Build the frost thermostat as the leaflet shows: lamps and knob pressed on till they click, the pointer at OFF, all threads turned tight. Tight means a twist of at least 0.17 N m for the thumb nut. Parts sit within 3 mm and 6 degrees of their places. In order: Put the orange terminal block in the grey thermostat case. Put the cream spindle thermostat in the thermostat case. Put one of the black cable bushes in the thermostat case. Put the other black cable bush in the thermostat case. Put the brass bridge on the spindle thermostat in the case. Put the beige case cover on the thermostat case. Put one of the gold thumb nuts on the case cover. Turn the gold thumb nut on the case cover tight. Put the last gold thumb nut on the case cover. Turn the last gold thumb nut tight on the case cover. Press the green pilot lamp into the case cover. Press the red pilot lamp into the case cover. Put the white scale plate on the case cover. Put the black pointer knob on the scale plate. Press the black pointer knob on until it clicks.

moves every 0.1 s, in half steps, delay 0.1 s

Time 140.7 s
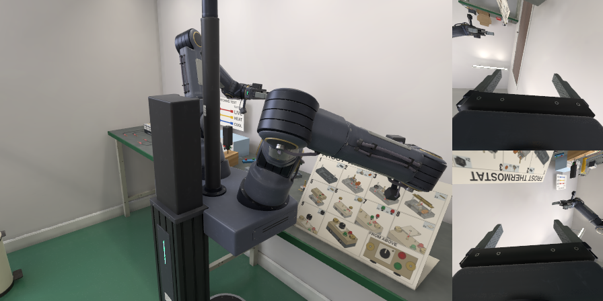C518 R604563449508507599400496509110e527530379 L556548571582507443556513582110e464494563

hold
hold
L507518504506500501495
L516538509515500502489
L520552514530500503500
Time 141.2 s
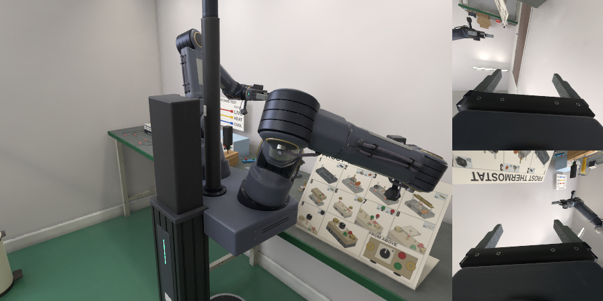C518 R604563449508507599400496509110e527530379 L558552572582510443556509582110e466494566

L521560519544500507484
L517558519552502509500
L512552519554506510497
L511544518554508510500
L509540517554508510496
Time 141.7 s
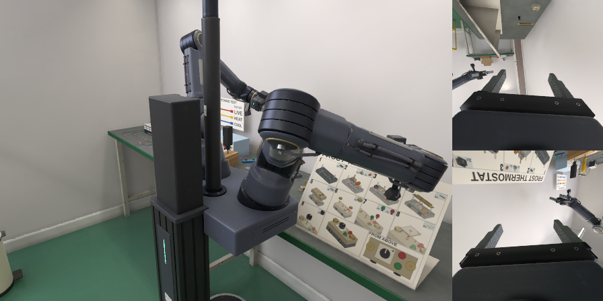C518 R604563449508507599400496509110e527530379 L562567577578541452560475576091e469495566

L506538517555510513500
L505538519554514514497
L505538519551516515500
L505540516548516516495
L507542516550518517500
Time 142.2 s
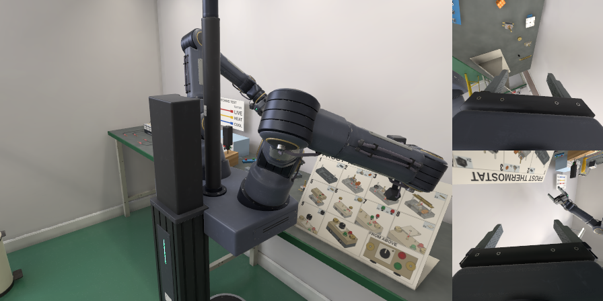C518 R604563449508507599400496509110e527530379 L565578581565570471573452548079e471494565

L507544516549520519494
L507550513548522520500
L508558509545524521491
L510572503544524523500
L513586498542524524489
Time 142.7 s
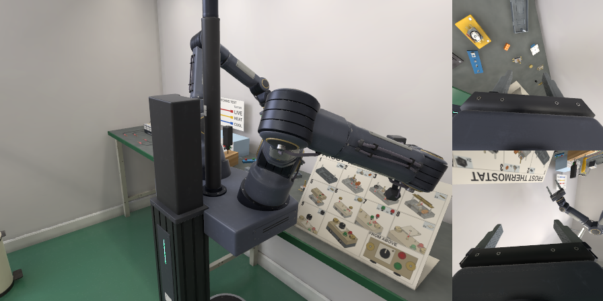C518 R604563449508507599400496509110e527530379 L567594584546589495589455508064e483494565

L517596491539524524500
L519602488536524525489
L517604487534524526500
L516600488532522525494
L513598489531522527500
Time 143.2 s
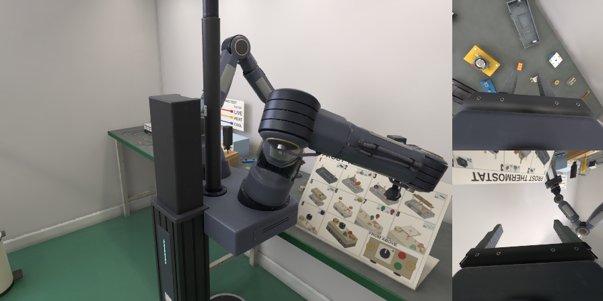C518 R604563449509507599400496509110e527530379 L573622581525595518595480475036e517501554

L508588493527520525500
L501566498520514518500
L497542501512508511500
L495518502506504506500
hold
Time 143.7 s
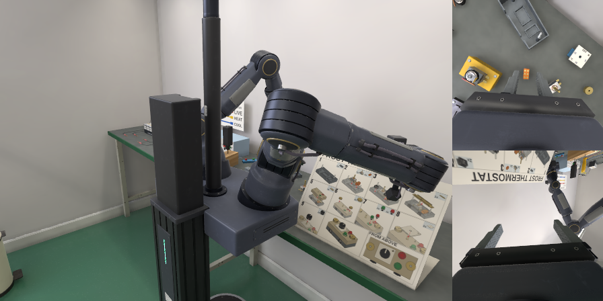C518 R604563449508507599400496509110e527530379 L574638581513594532592500462036e536514540

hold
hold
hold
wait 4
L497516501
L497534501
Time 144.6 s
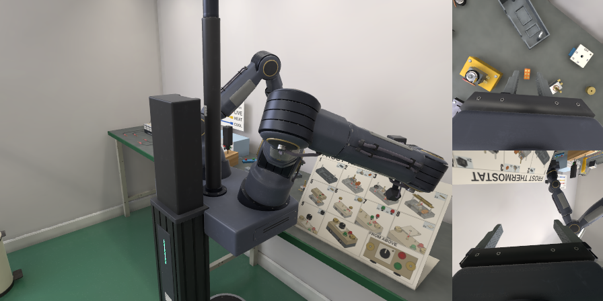C518 R604563449508507599400496509110e527530379 L574639580513594532592500462036e537515539

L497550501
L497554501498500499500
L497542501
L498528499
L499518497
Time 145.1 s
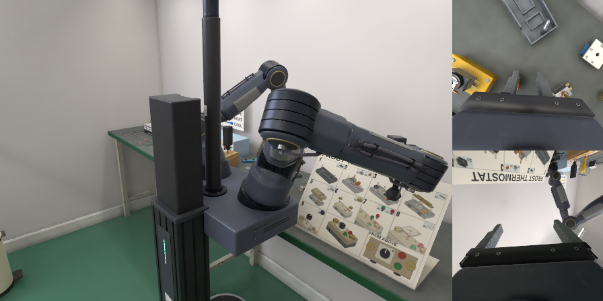C518 R604563448508507599400496509110e527530379 L574649581513594532593500462036e544523539

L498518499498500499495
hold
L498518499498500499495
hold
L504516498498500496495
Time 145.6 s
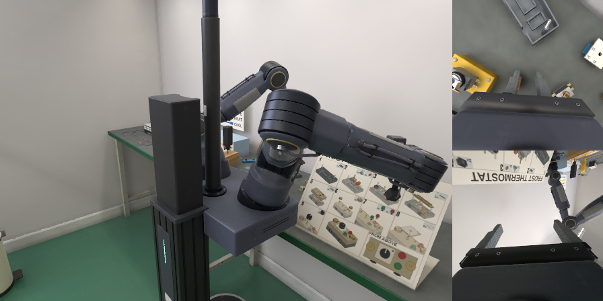C518 R604563448508507599400496509110e527530379 L573649581512594533593502462032e544523538

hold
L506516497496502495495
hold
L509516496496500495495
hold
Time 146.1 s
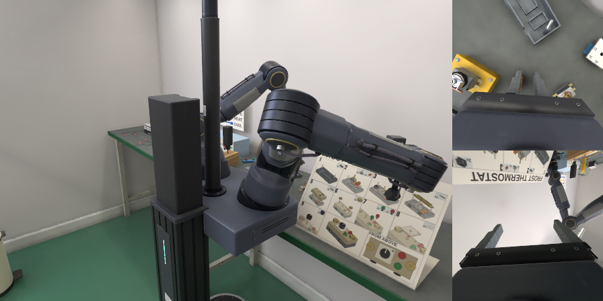C518 R604563448508507599400496509110e527530379 L572649581510594533593503462021e544523538

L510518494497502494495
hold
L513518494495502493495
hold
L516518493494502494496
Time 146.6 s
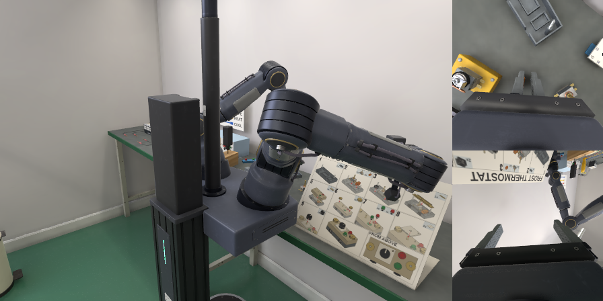C518 R604563448508507599400496509110e527530379 L571649581510594533593503462014e544523538

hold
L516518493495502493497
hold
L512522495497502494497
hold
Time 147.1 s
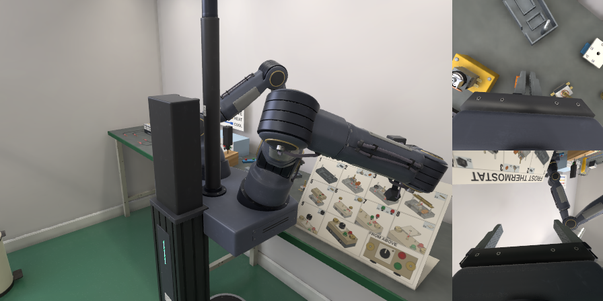C518 R604563448509507599400496509110e527530379 L575649579513594532592501461000e544523538

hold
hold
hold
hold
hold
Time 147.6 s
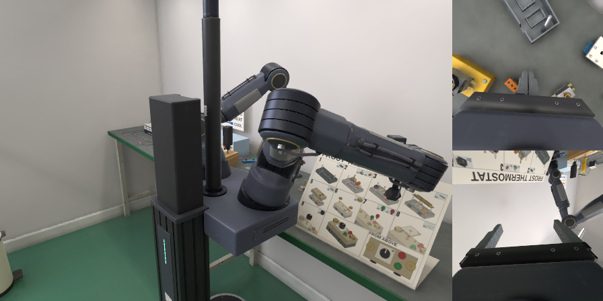C518 R604563449508507599400496509110e527530379 L574651580513594531592500461001e545524539

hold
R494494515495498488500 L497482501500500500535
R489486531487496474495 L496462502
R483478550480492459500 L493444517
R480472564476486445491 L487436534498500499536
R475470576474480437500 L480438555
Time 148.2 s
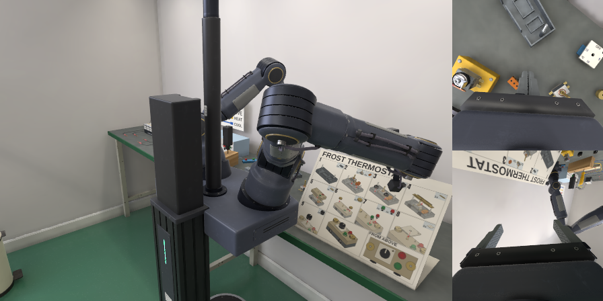C518 R602560457506516598402520503101e526526382 L573642583513594531592500461014e537515543

R475470580473478434496e507492504 L474444575
R476474578475474435500e518494501 L472448583501500498500
R477478577474470437496e532488504 L472446583
R476484578475466438500 L464444581499500497500
R476490578477464439497 L454444573
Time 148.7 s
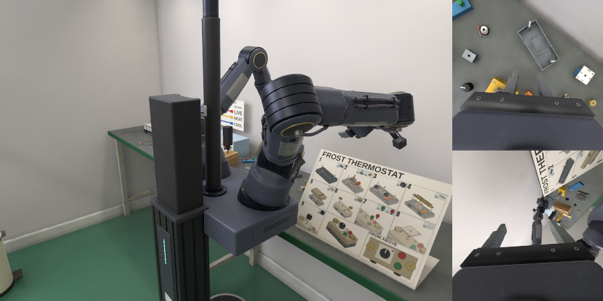C518 R597553478500540592435569470093e532523383 L566627603515594531592498461037e520506561

R475498577479460440500 L439444555
R475504576480458443496 L428442537
R475508576481454444500 L420444533
R476514574482452446496 L421452534499500497500
R475520576483450449500 L429458540498500496500
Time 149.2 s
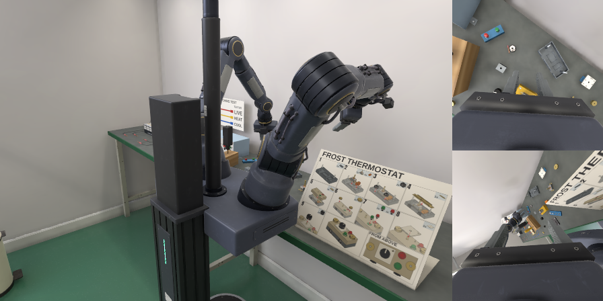C518 R591554500492560580499580440082e550512393 L548611616516594530592497461037e496497566

R475526576484448452496 L439464543498500496500
R476532574486444455500 L456474537499500497500
R478538575487440458496 L472482525
R478542571488440461500 L487492511
R479542566489440462496
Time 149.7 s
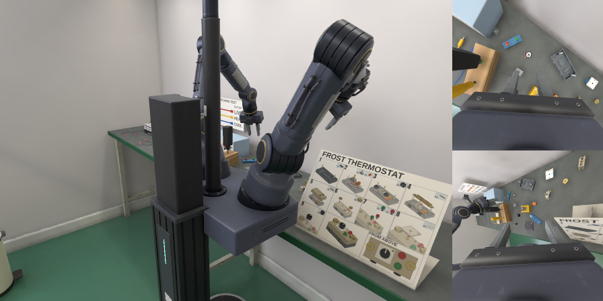C518 R585563521482576563561558447074e559495422 L536604626518594529592494461037e484496568

R479544566492436466500
R479550566493432468496
R480556564495430472500
R482558561496426475497
R482558556497426477500
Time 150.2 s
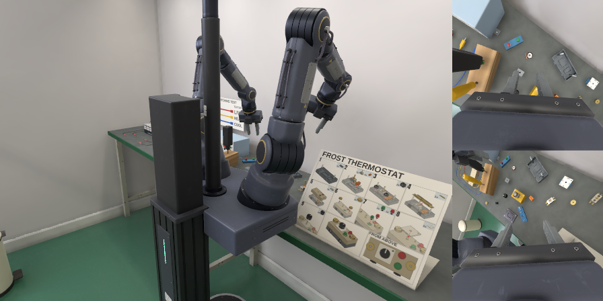C518 R579577540473587542595531495063e552488464 L536604626518594529592494461037e484496568

R481560554499426481496e516528610
R482564552502426485500e519536605
R482566552501426489496
R484568548504426493500
R484570544506426497496
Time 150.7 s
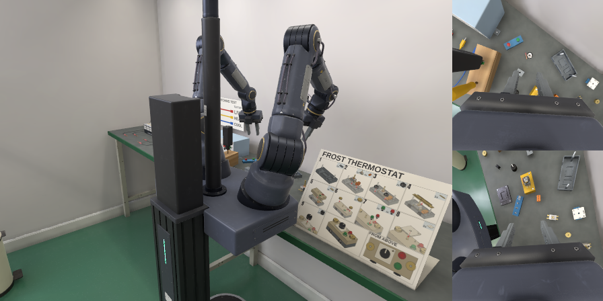C518 R575594555464591519578519559055e559499492 L536604626518594529592494461037e484496568

R484572544507424499500
R484572544507424504496e531578584
R484572544509426508500e528586580
R484572544510428510496e529596574
R487572543513428514500e531606568
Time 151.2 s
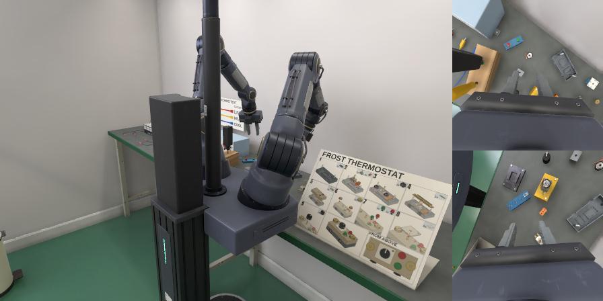C518 R570615568455589495519514597043e568521514 L536604626518594529592494461037e484496568

R487570543512430519497e526618563
R486572540511436520500e520630557
R489570535512444519500e510630547
R493554521511466513500
R495538509506486506500
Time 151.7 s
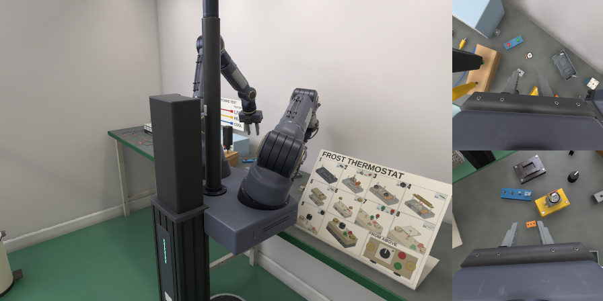C518 R567634579449582475459502591040e572553528 L536604626518594529592494461037e484495568

R499520502
hold
hold
hold
hold
hold
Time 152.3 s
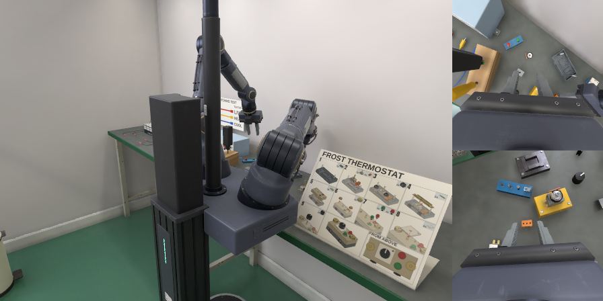C518 R567638580449582475456500590040e572556528 L536604626518594529592494461037e484495568

R500496496 L501496494
hold
L500498496
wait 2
R495516493
R493534489
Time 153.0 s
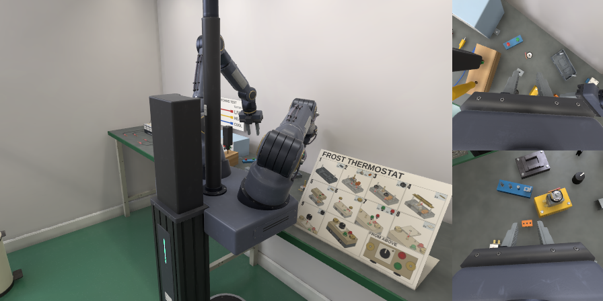C518 R567638580449582475456500590040e572556528 L536604626518594529592494461037e484495568

R493542489
R493538492
R492532491
R492526493
R494524494
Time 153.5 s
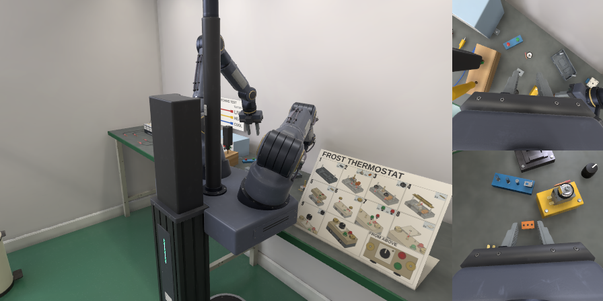C518 R565649578449582475456500590040e572560529 L536604626518594529592494461037e484495568

R496520495
R498510496
hold
hold
R499498497499498502496
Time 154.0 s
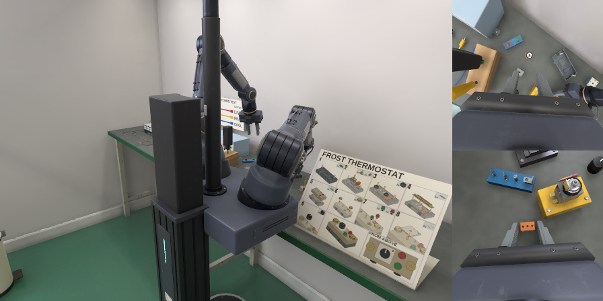C518 R564652578449582475456500590040e572562529 L536604626518594529592494461037e484495568

hold
hold
hold
R499498497503500499496
hold
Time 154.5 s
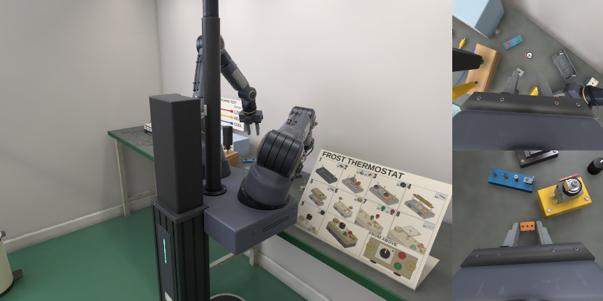C518 R564652578448582474456500590032e572563529 L536604626518594529592494461037e484495568

R501498498500500500496
hold
R500500496500500500496
hold
hold
